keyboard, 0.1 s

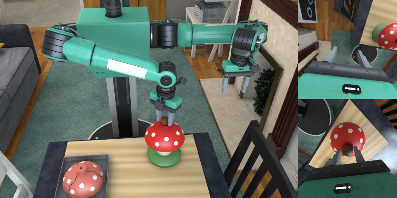R 53 697 772, 0 100 0, 80 0 -59, 42. L 321 606 844, 0 100 -1, -100 0 -7, 66. Base. Camera 908, -1 61 79, 100 1 0

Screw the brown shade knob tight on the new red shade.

R> q1
